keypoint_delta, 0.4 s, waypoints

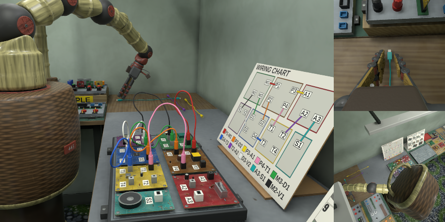R -257 320 1559, -49 87 -8, -17 0 99, 25. Base. Camera 1160, 0 26 97, 100 -1 0

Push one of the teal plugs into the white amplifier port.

R495509499 B500500500
